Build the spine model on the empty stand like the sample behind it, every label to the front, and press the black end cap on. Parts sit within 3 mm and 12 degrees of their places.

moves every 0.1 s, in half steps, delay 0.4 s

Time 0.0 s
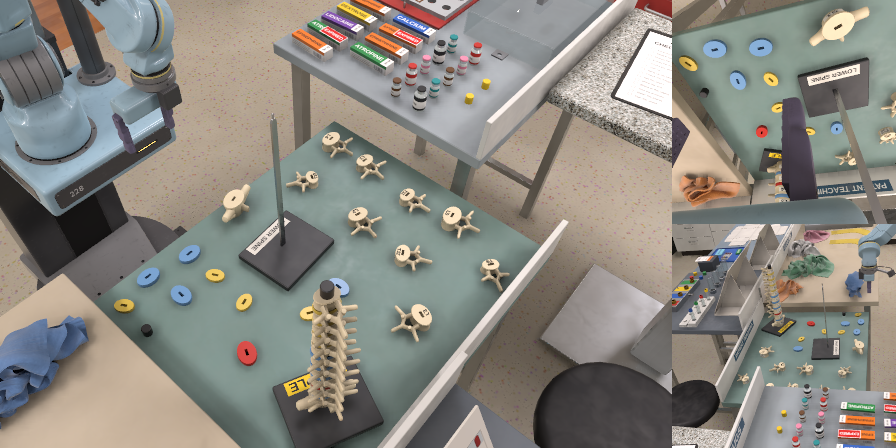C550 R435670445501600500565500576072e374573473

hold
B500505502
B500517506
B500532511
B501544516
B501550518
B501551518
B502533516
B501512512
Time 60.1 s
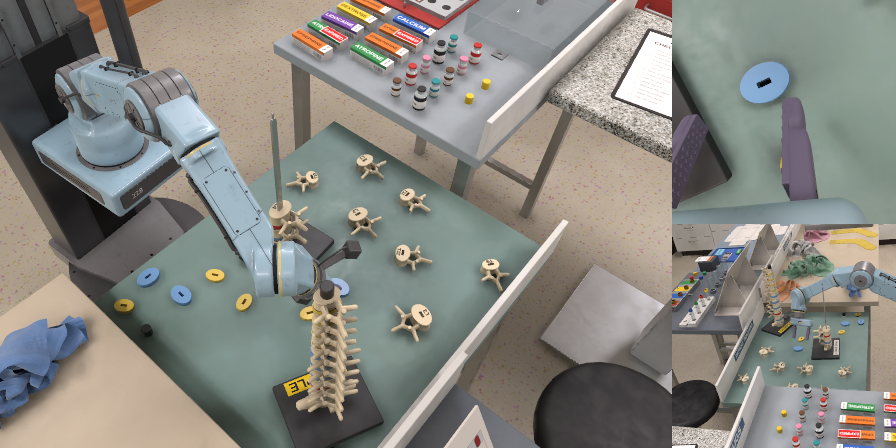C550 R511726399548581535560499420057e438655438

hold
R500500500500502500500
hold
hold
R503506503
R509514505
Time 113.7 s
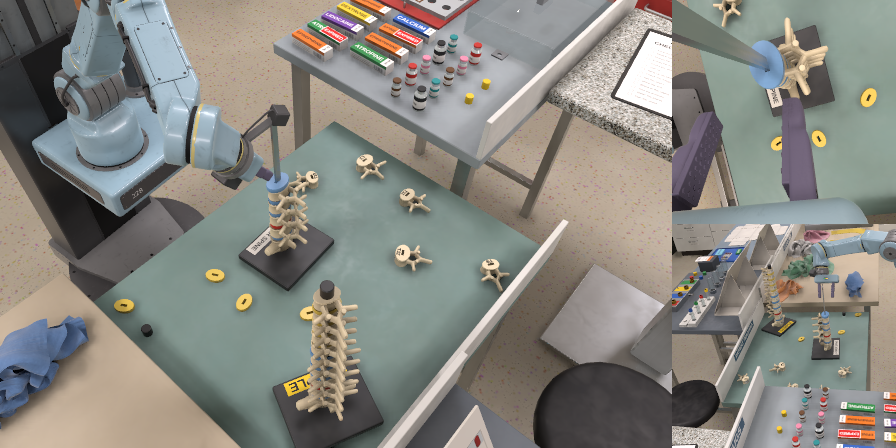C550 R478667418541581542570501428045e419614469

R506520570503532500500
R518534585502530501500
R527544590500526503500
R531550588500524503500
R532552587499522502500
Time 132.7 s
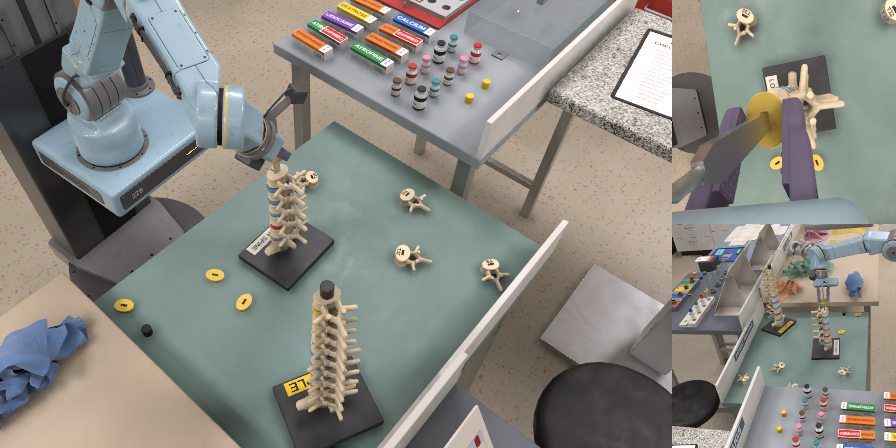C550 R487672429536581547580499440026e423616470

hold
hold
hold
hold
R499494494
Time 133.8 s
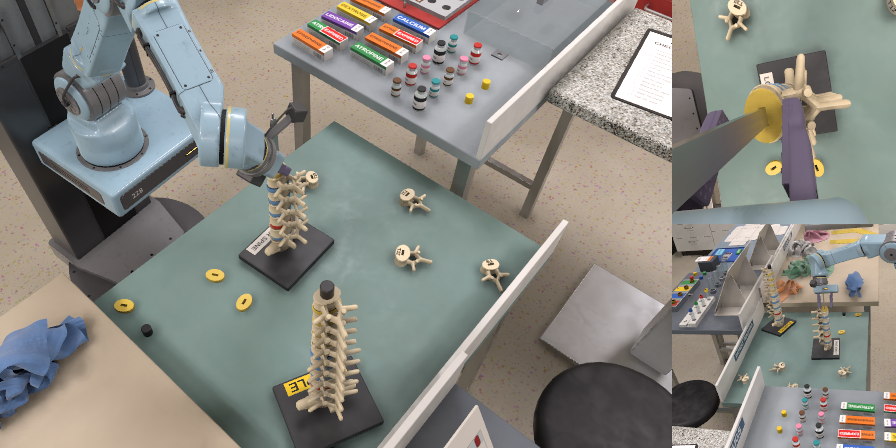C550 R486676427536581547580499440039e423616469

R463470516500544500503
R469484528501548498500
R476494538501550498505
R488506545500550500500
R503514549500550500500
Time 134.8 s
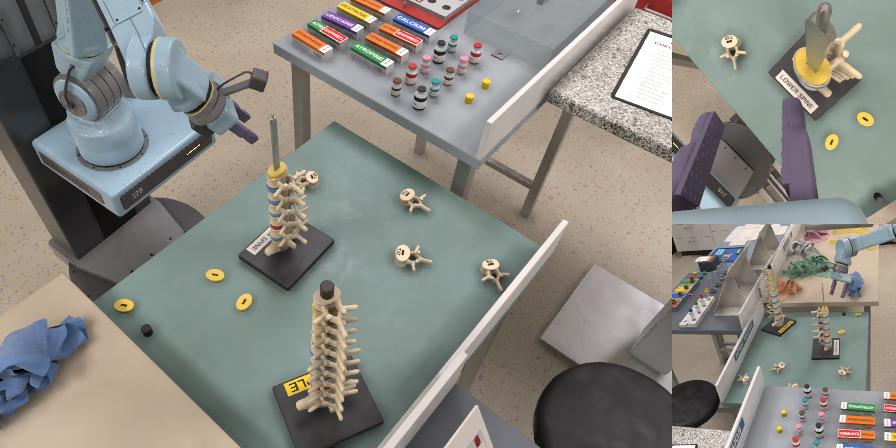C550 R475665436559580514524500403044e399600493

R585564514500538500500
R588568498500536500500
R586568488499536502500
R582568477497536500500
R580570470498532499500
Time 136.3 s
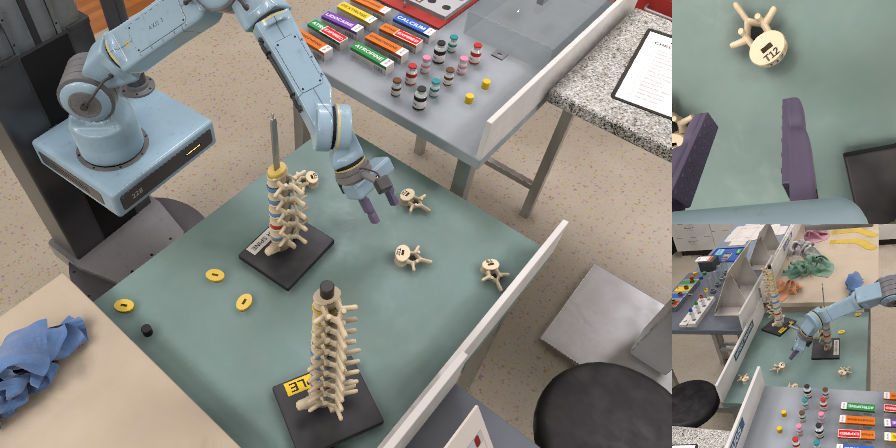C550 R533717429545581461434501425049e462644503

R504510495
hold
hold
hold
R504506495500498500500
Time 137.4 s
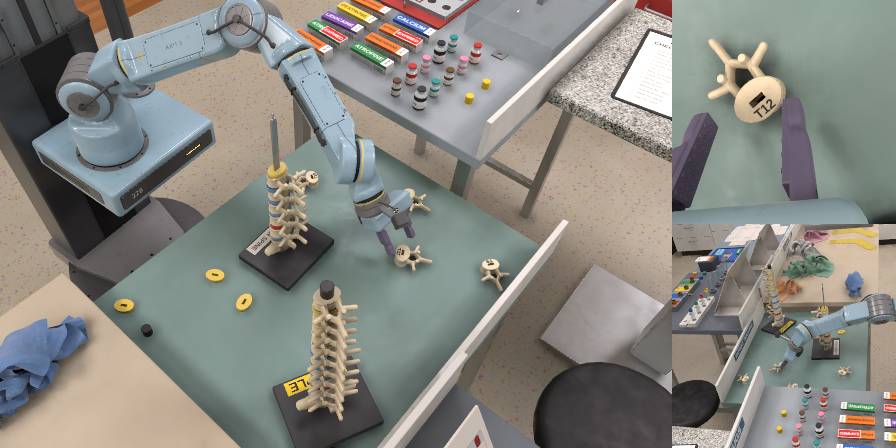C550 R539729422543581460431501428049e468655498

R503502500
hold
R500500500500500500460
R500500500500500500460
R500500500500500500460
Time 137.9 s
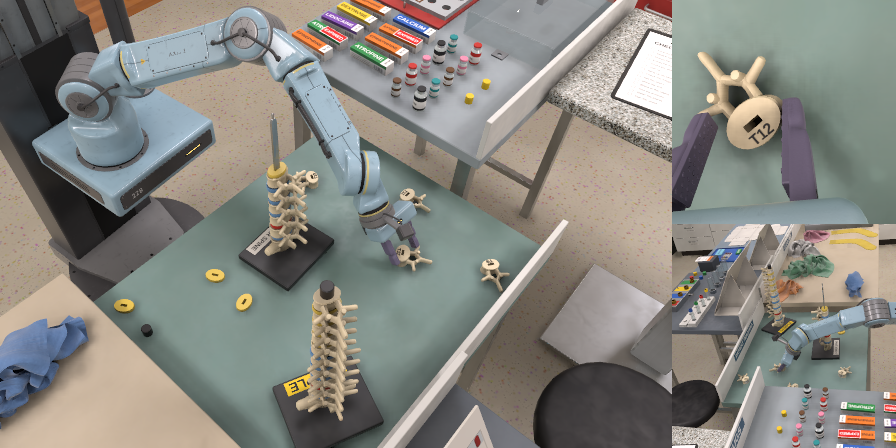C550 R542733420544581460431501427049e469659496

R500500500500500500460
R500500500500500500490
R500500500500500500490
R500498500500500500490
R500488500498498499500
R499470502497498497500
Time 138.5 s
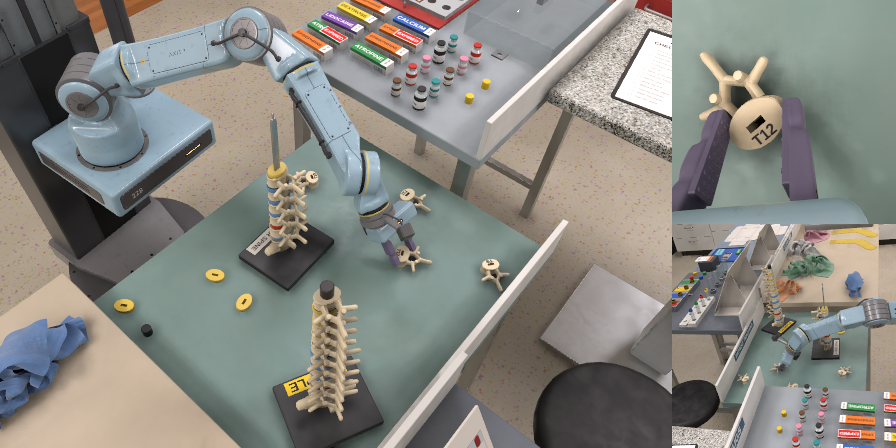C550 R542733420544581460431501427037e469659496

R492444504492498494500
R486422507486500491500
R480404509482502487500
R478396510479504485500
R473390511479506485500
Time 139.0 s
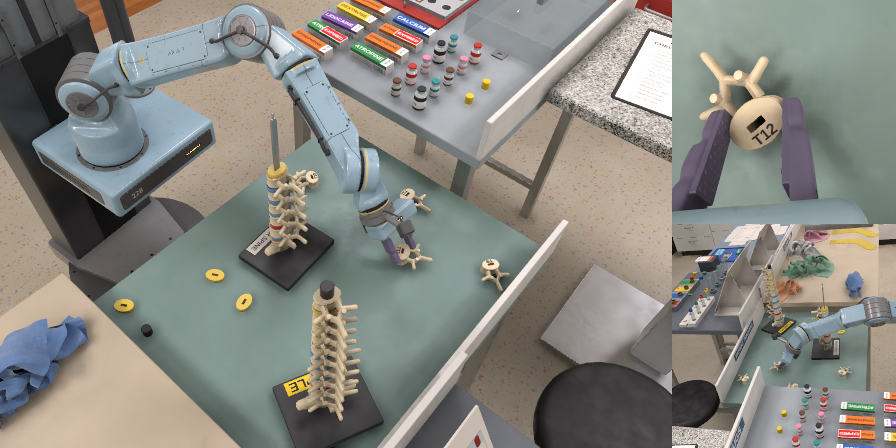C550 R541728421545579459432500427037e467654498

R471390510479506485500
R466394506479508488500
R464396506482510490500
R462396508485508493500
R459398502485508496500
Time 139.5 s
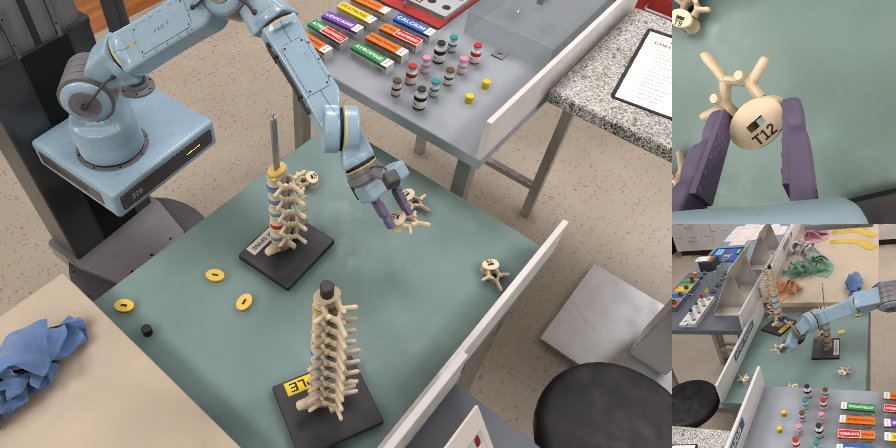C550 R535701423553564444430496429037e456635509

R454400498490510499500e487498559
R453404497495510503500e491502552
R447406495501510506500
R440408491506510508500
R435416490512512510500
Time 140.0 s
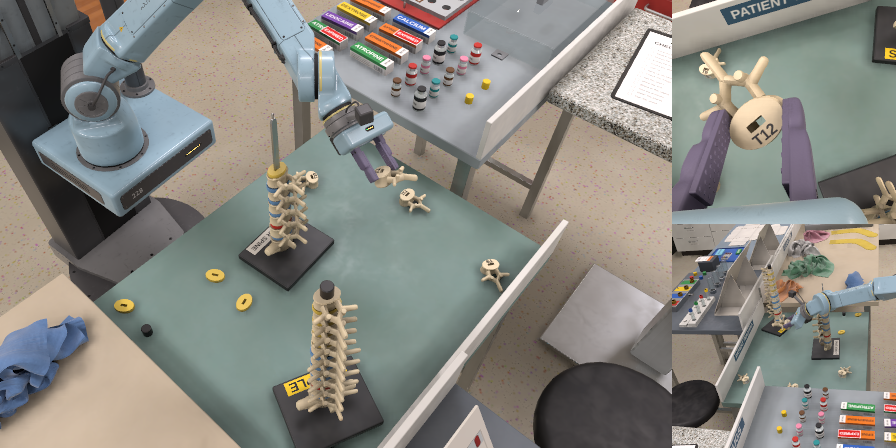C550 R524672425553551432424491435037e448629524

R429420488517512511500
R420430490524514512500
R412442497528516510500
R414466506529520506500
R418486515529522503500
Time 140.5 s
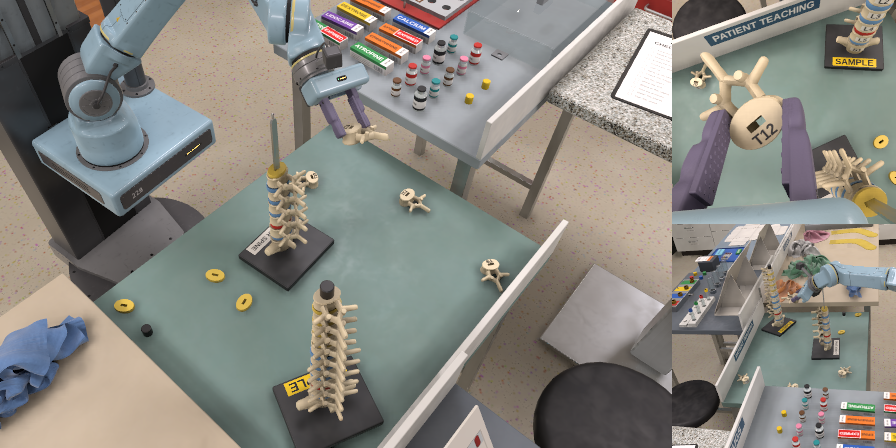C550 R508648423542558430419489443037e443624528

R433508517526518501500e484490507
R452520517518514500500e500504513
R473524514513510500500e504508511
R489518507507504501500e503504503
R497510500
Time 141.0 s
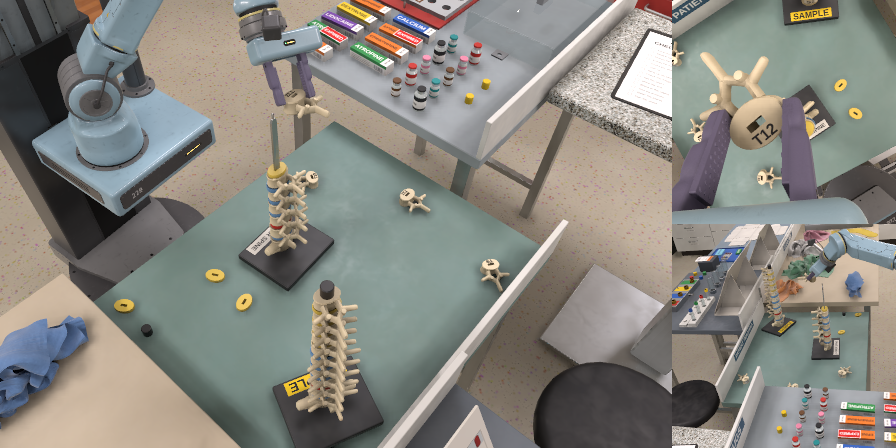C550 R485637424528576441411497455037e435618526

hold
hold
R500500500
hold
R500502500500502500500
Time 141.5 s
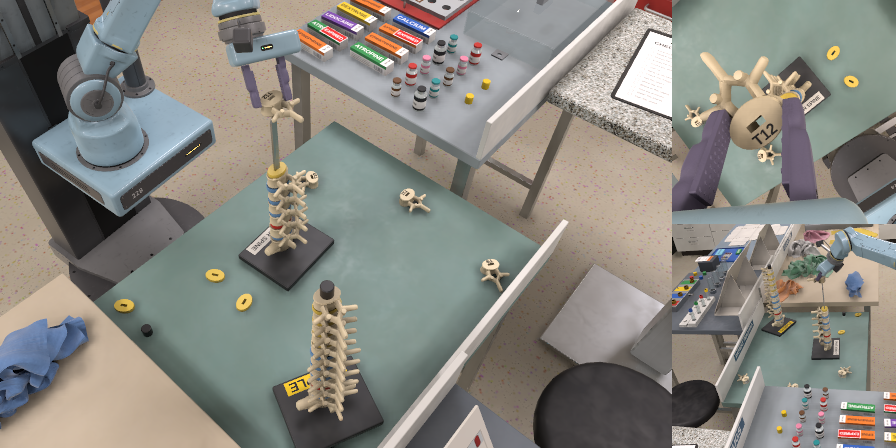C550 R480641426524581446408501460037e436619527

R500506500500504500500
R500510500
R499510502
R499510502
R500510500
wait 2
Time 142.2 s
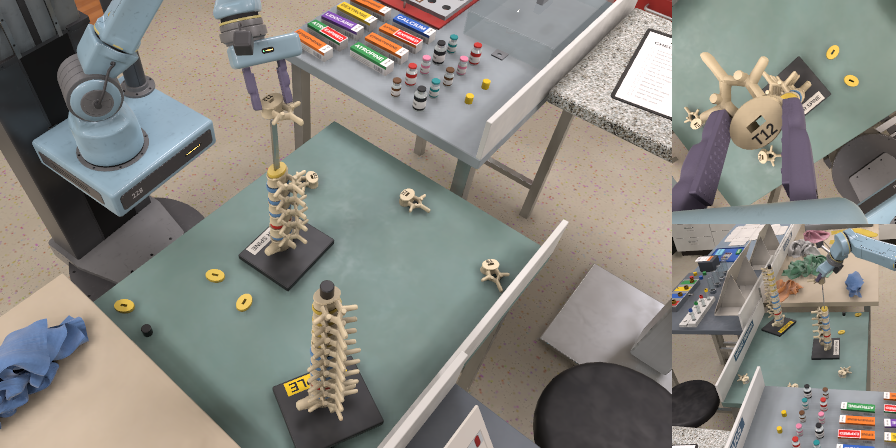C550 R480643426523581446408501461037e437620528

hold
R500512500
R500528500
R502546501
R500562500
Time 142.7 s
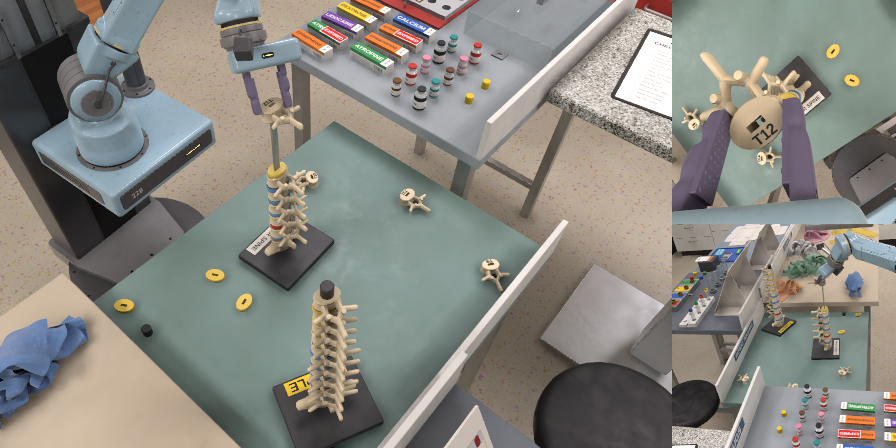C550 R479645426523581446408501461037e437620528

R500578500
R500590500
R500578500
R500560500
R500540500
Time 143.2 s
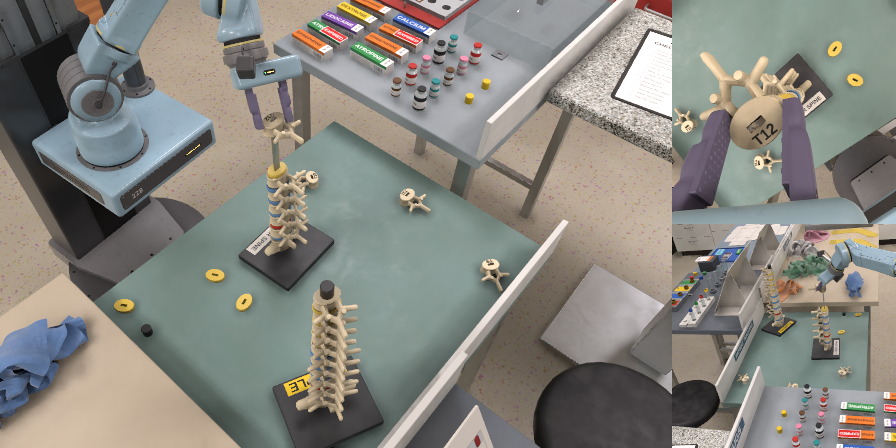C550 R480656426524581446408501461037e440623531

R500524500500500500513e501500498
R500510500
hold
hold
hold
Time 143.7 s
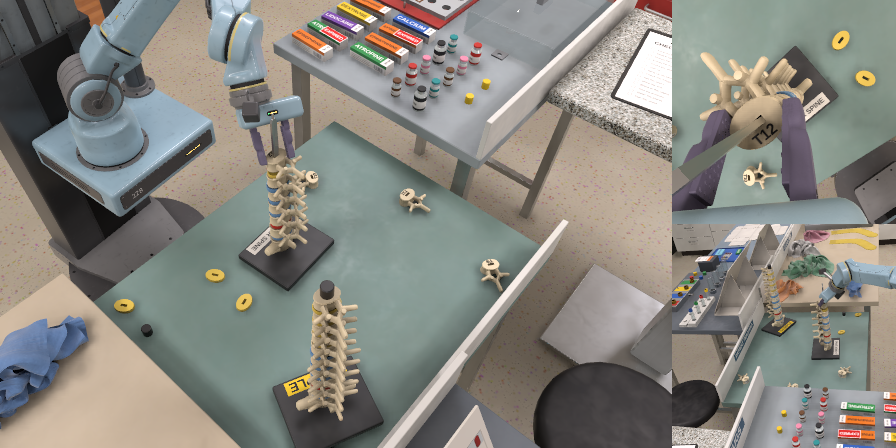C550 R480673426523581446408501461037e443626532

hold
R495494503
R491486508
R488478514
R490472518
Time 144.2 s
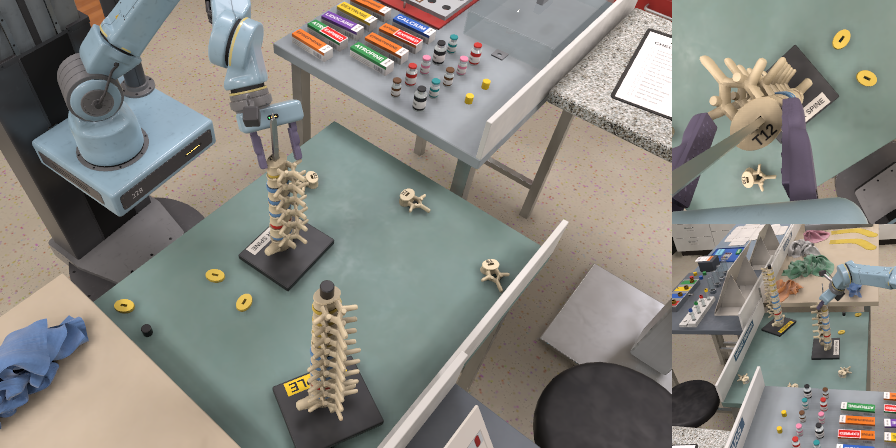C550 R480674426524581446408501461050e443626532

R489478517507494495500
R485490511515488492500
R472506503522480487497
R462522499525474482495
R452536489527470483500
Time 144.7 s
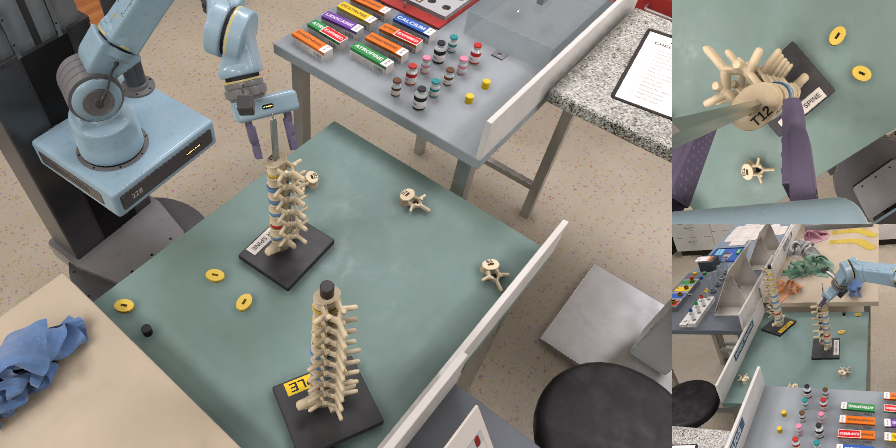C550 R478669430524581446408502461050e438622534

R450542485526466488496
R453546479518466491500e449470405
R459544474508470494500e490494431
R469554472497474497500
R469564466487478500500
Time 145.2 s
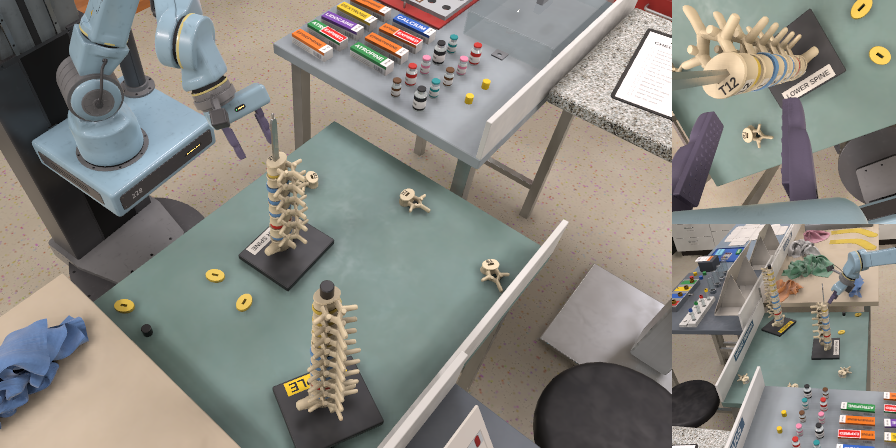C550 R468674429545585472421523443043e416605513

R473570470480482502500
R472576471480484502500
R469576474483488502500
R472574477486488501500
R475574480486488501500
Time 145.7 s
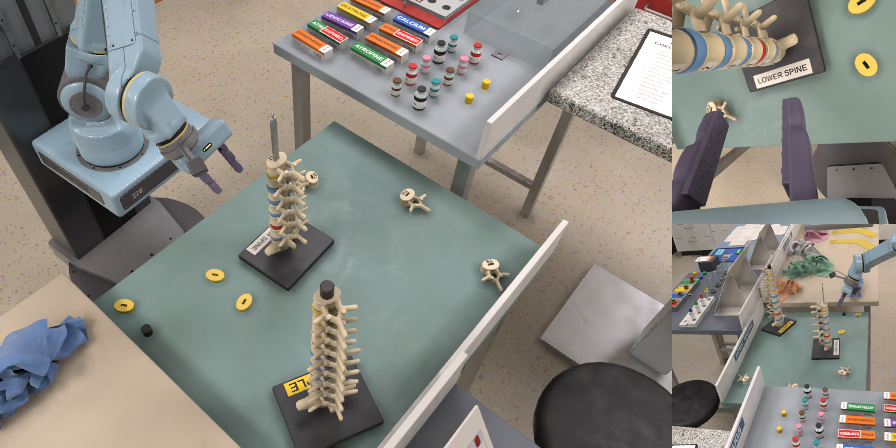C550 R458689421553583484438525425041e417606497

R475576480486490501500
R475576480486492504500e552544450
R480572481486492504500e554548451
R486566483489492504500e546548455
R492554485492496504500
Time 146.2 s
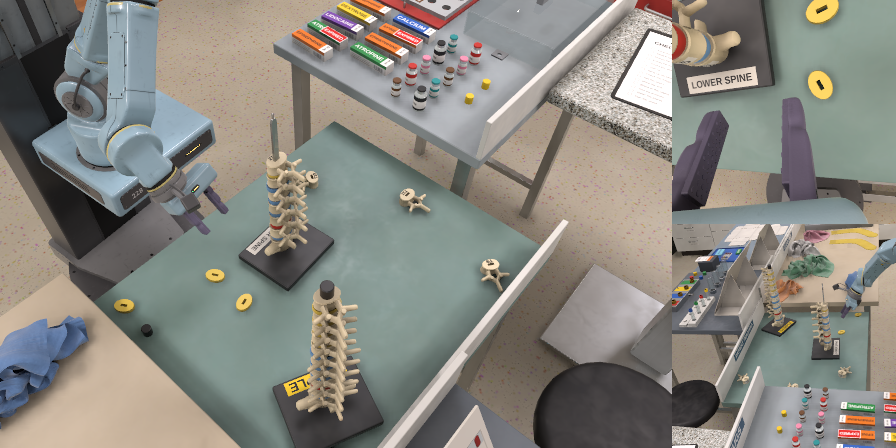C550 R451710415554581477447512416041e426613483

R498536490493498502500
R502522494496498502500
R503512497
hold
hold
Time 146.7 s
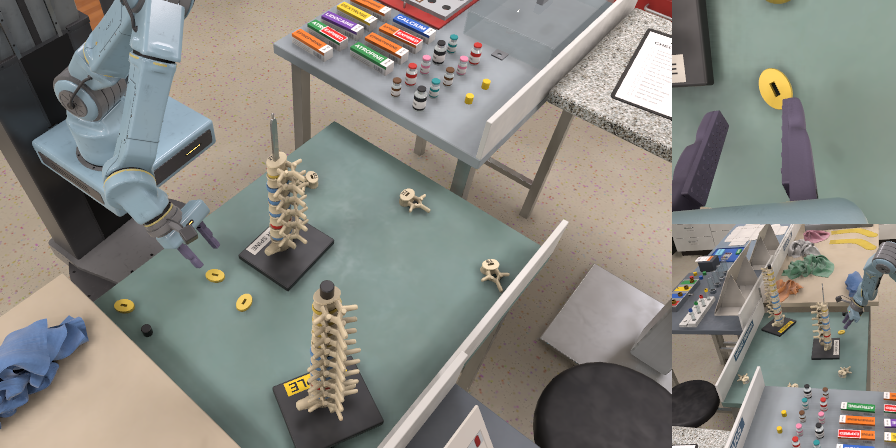C550 R447727410553580472452501413041e438624473

R505506497
R509514495500498500500
R514522493
R515524492
R514520493
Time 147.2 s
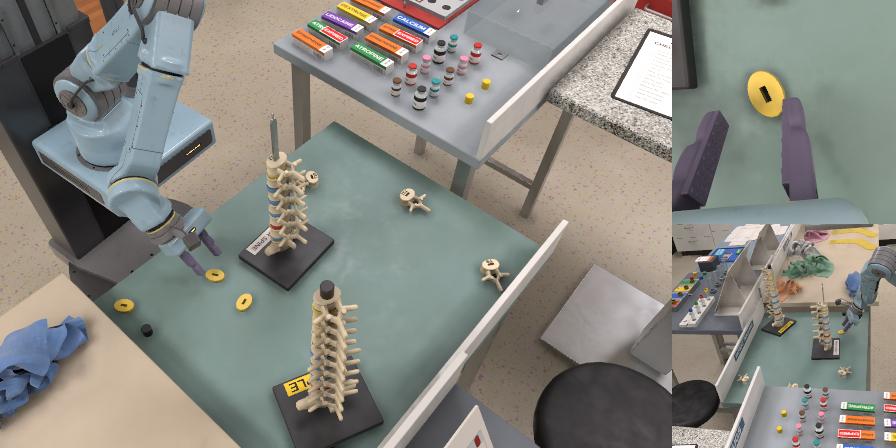C550 R447729409553580472452500412041e440626472

R508512496500498500460
R504506498
R501502498500500500500
hold
hold
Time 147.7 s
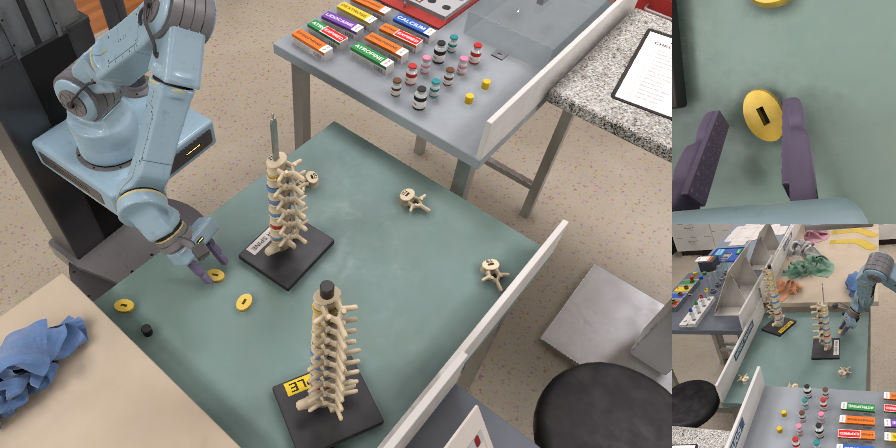C550 R451735407553580472453500412041e444631470

hold
R500498500
R502488501500498500500
R503472503500494500500
R507446504502488501500
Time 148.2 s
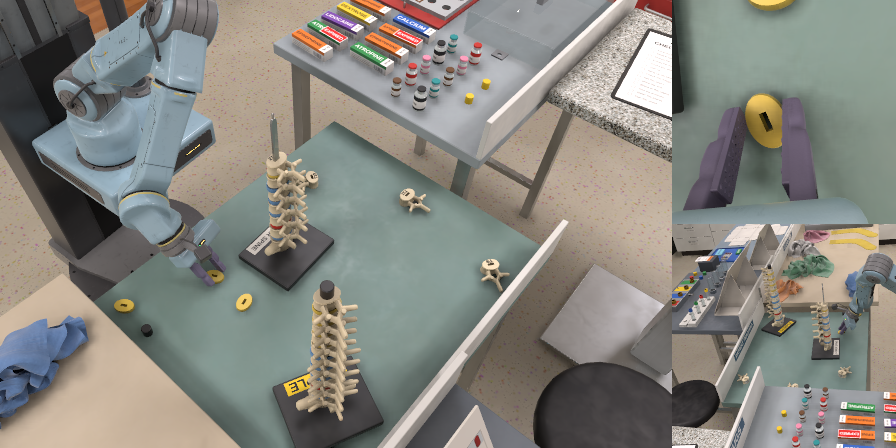C550 R451735407553580472454500411026e444632469

R513422506500482503500
R519404508500478503500
R524398509502476501500e444444542
R525392510503474503500e447452542
R527396512502474504500
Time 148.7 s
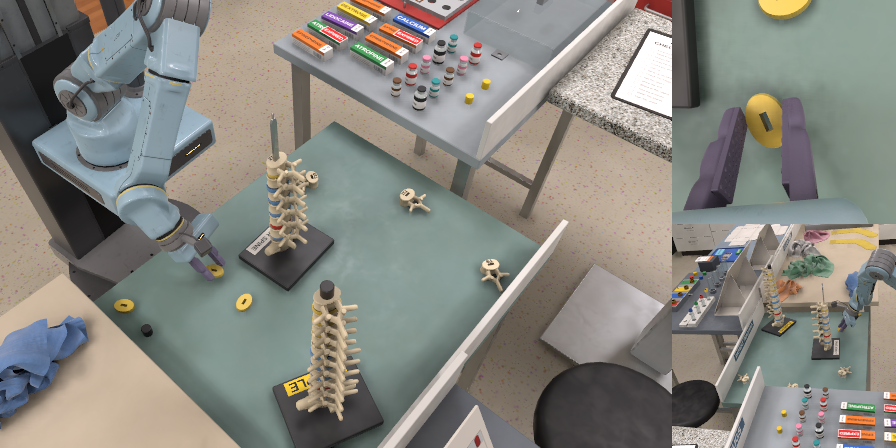C550 R452727408554581476460500409026e436623474

R527396512500474503500
R528394513500474503500
R527396515500472503500
R527398515500472503500
R528396516502472501500
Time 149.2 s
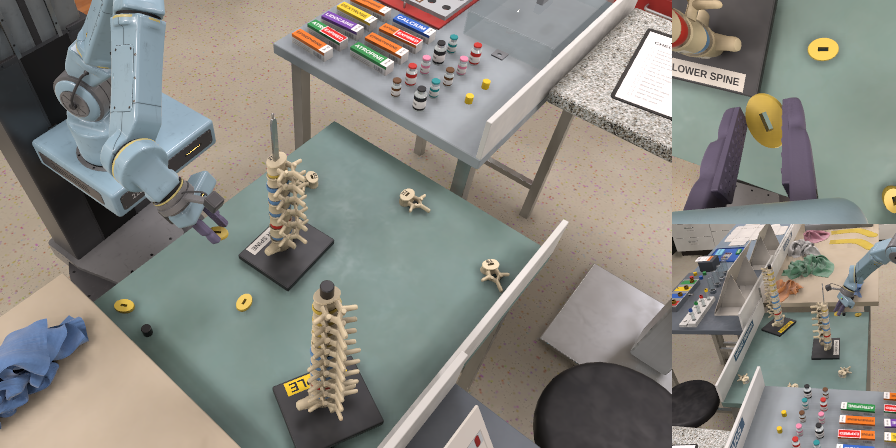C550 R459698411556582490482500402026e422610485

R531396518502472501500
R535396521499468502500
R538402524500466500500
R545410527500464497500
R550420531501462496500
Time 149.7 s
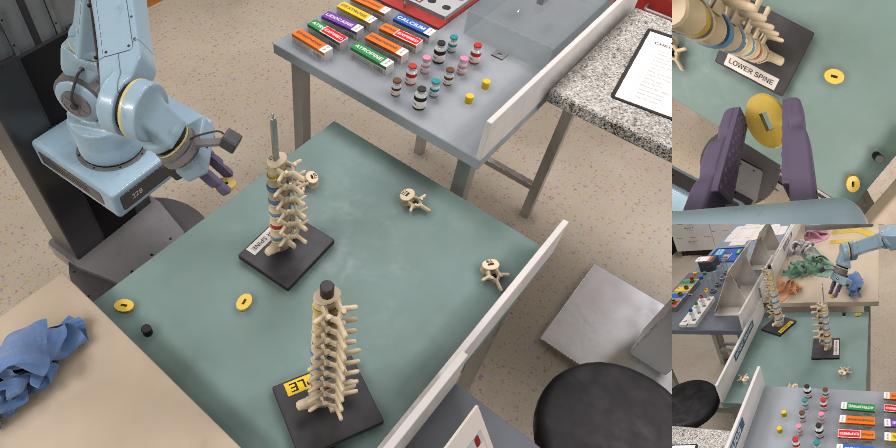C550 R466669415554584504508500400026e413606488

R556440533502460494500
R557464532504460493500
R546490526504466493500
R531506518504474495500
R518512510503482497500
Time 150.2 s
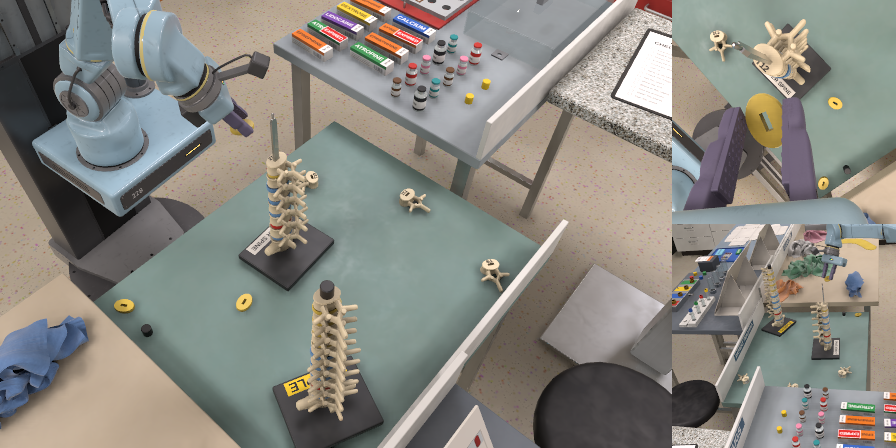C550 R477644423551583521540499408026e415607483

R509512505501488498500
hold
hold
R500502500
hold
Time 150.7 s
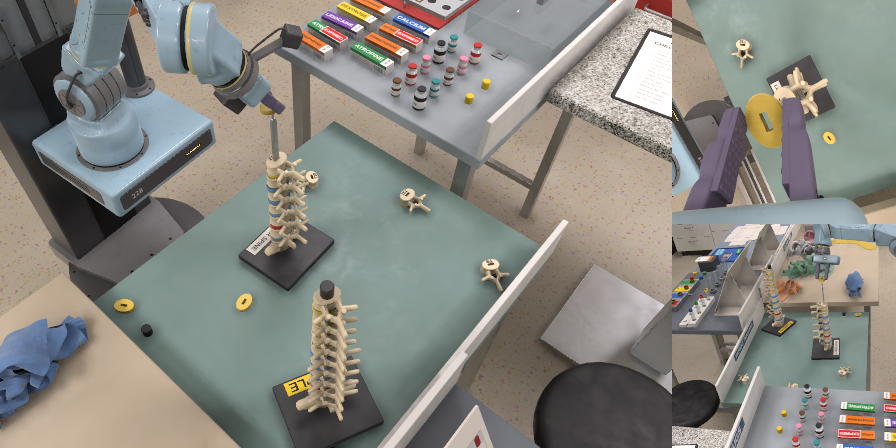C550 R486643428547581536561499421026e420611478

hold
R500500500500498500500
R500502500
R500504500500496500500
R500504500500494500500
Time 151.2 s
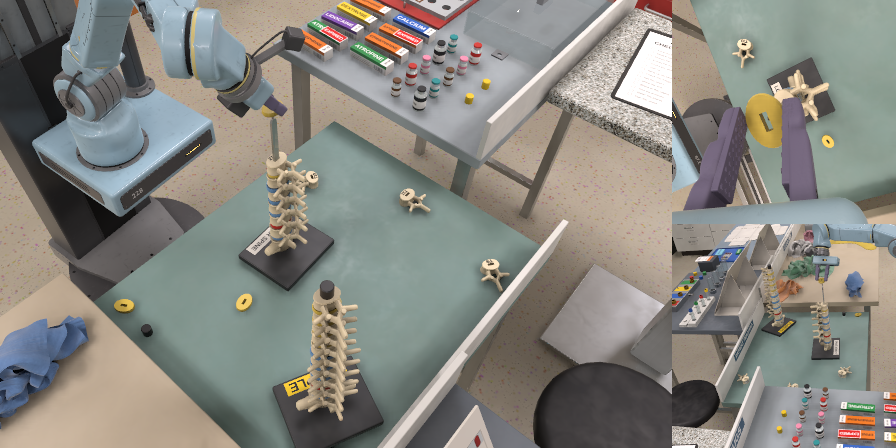C550 R486643428547581536562499422026e420611478

R500508500
R499510502
R500510503
R500510500
hold
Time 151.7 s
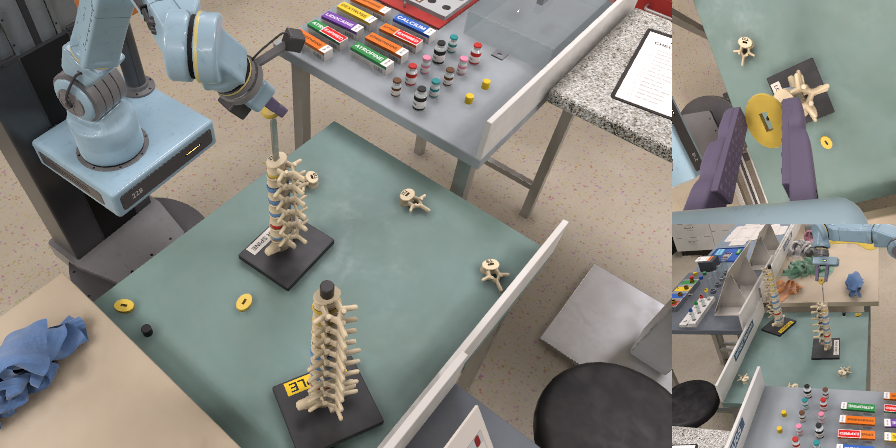C550 R486645428545581538565499424026e421612477

R500502500
hold
hold
R500510500
R500524500e509502505
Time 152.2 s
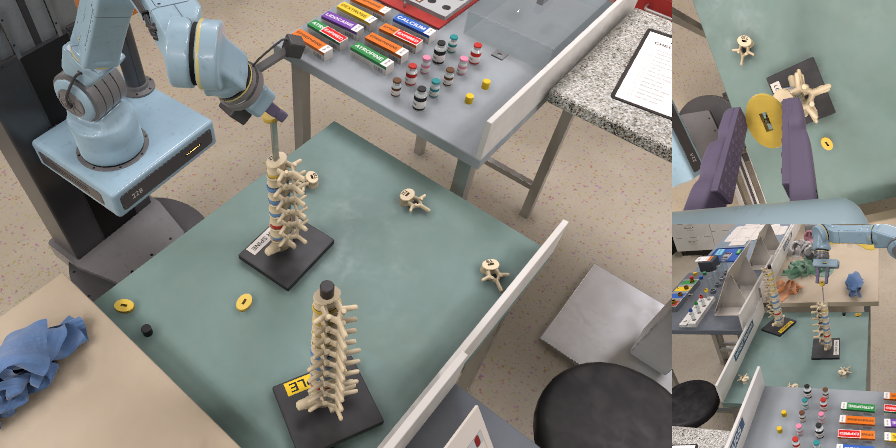C550 R486647428545581538565499424026e421611478

R500538500
R500550500
R498564499
R500570500
R500562500
R500548500
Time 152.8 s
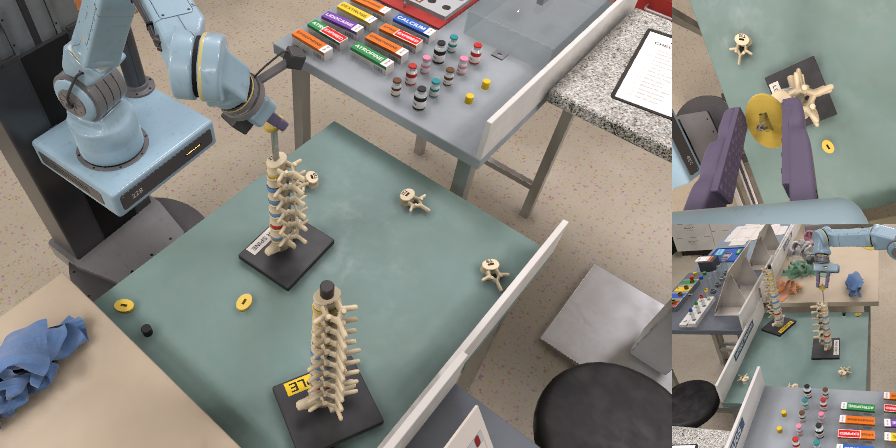C550 R486654428545581538565499424026e422612479

R500534500
R500518500500500500513
R500508500
hold
hold
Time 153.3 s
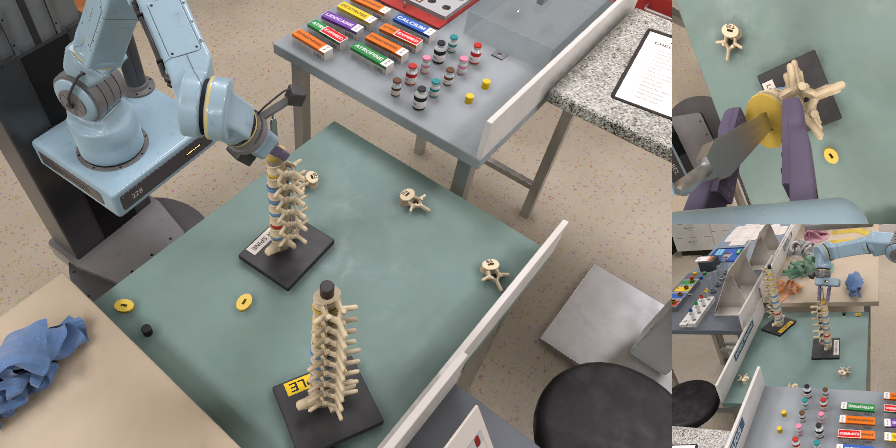C550 R487669428545581538565499424026e425613479

hold
hold
R498494493
R495484488
R483466483
R471450481500502500500
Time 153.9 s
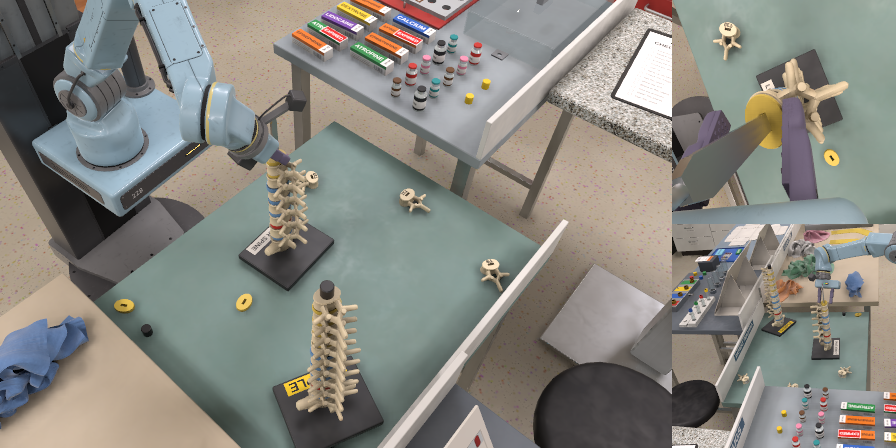C550 R487670428545581538565499424039e425614479

R462444486501508498500
R462450502501514498503
R467466524503520497500
R476484545503524497505
R492504563503528497500
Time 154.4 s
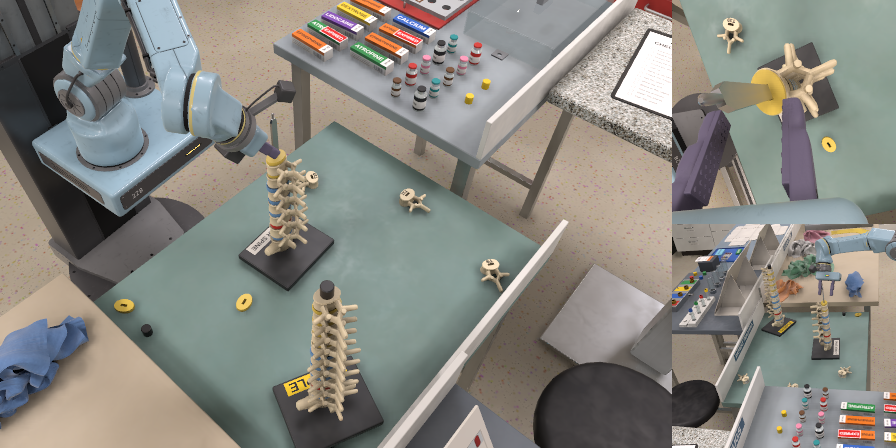C550 R481660424547580537563499422039e420611478

R507520576503530497503
R527536580501532496500
R542548574501532496500
R555560562501530496500
R565570554500528497500e527506530
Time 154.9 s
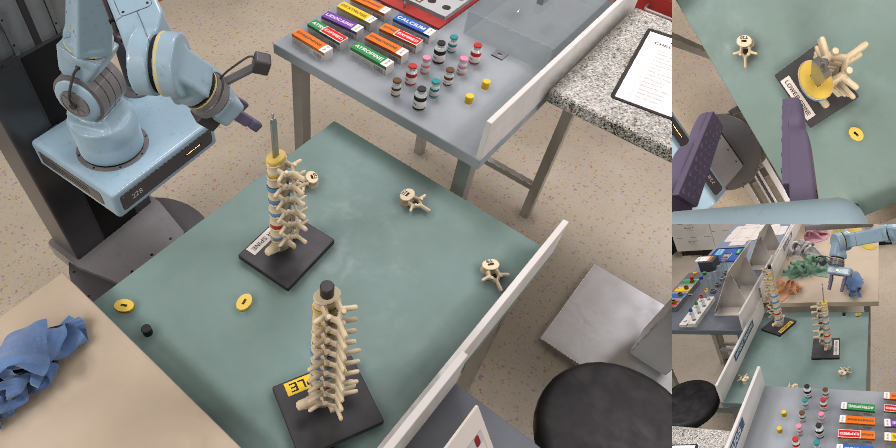C550 R477658438557578527543500410048e406602492

R571574543501526498500
R574576533500526497500
R575580526500526497500
R576580522498524499500
R577582517498522499500
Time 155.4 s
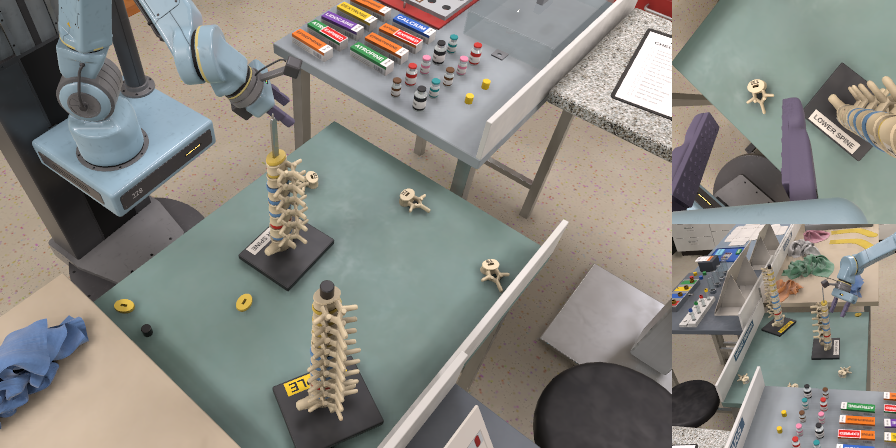C550 R492674454565575511517500401048e408602502

R579584514500522497500
R576580509500522497500
R579584508498522499500e592568533
R579584508498522499500e591576537
R579582506498522496500
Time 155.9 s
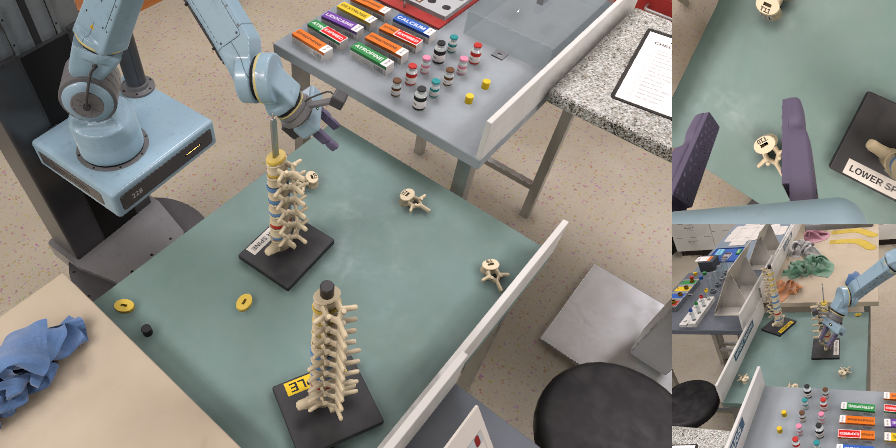C550 R513696460567574496493501400048e430612508

R574578502498520496500
R568572499498518499500
R557560498498514499500
R542544496500510497500
R528530495498508499500
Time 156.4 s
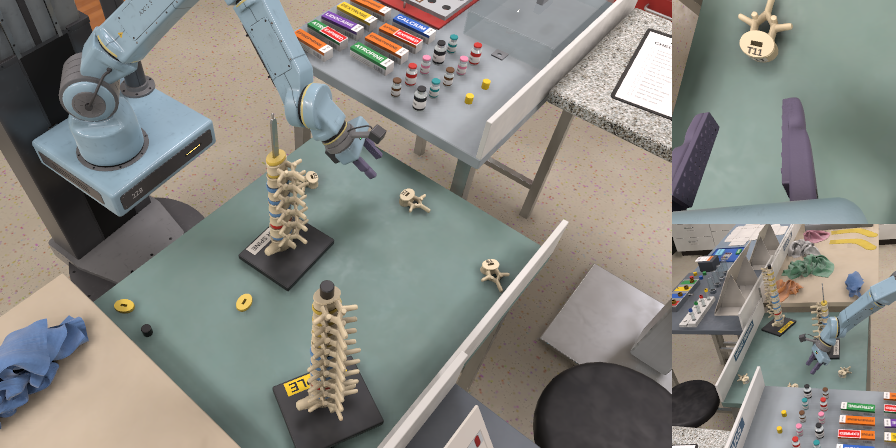C550 R533718462566573482472501404048e452632516

R516518493
R508506496500502500500
hold
hold
hold
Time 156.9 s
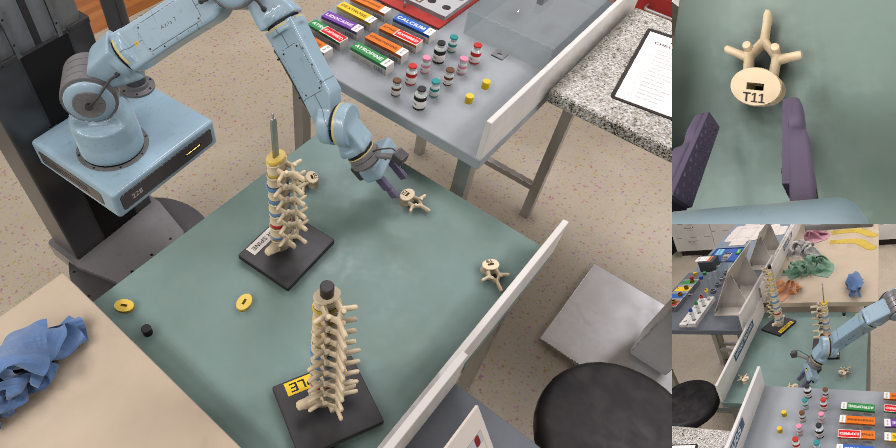C550 R543729461564572475463500407048e461644517

R507508498
R513514497500502500500
R518520494
R519522493
R516520493
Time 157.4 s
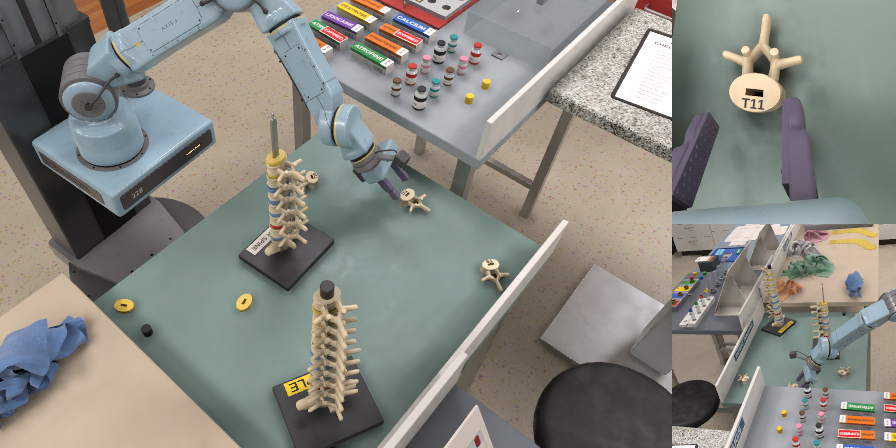C550 R544730461564573475462501407048e462644516

R511512496
hold
hold
R500500500500500500460
R500500500500500500460
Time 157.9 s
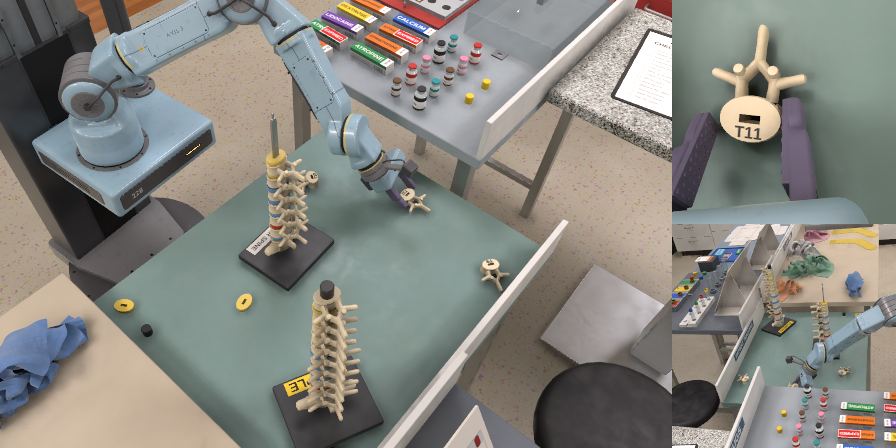C550 R548735459564573474462501408048e465649514

R500500500500500500460
R500500500500500500462
hold
hold
R500498500
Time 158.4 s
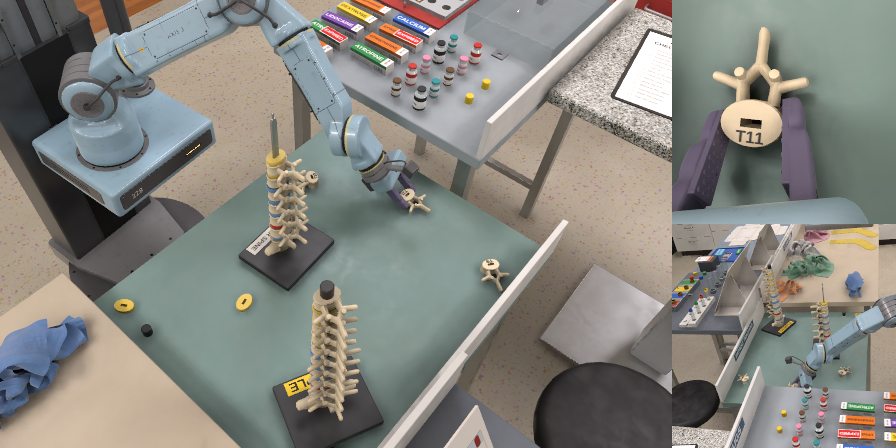C550 R548735459564573474462501408037e465650514

R498488499
R494472498
R485446490e477460494
R476422485
R469406482501498498500
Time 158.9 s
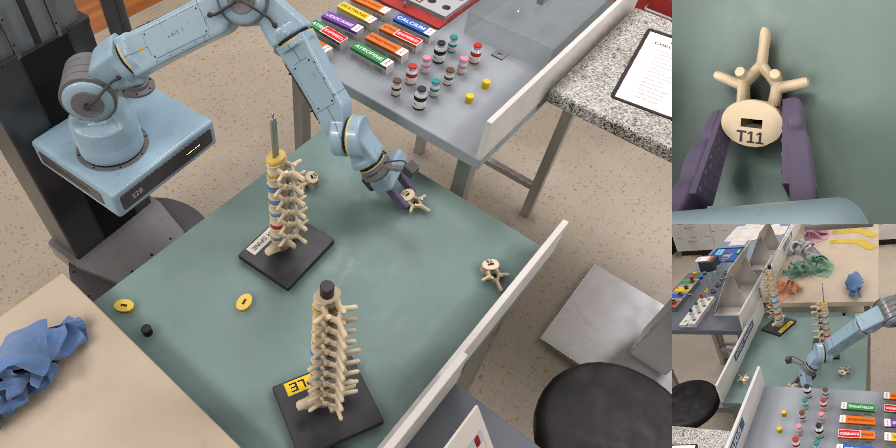C550 R548734459564573474462501408037e465649514

R464400478
R462396474
R461398475
R461396475500498500500
R458396475
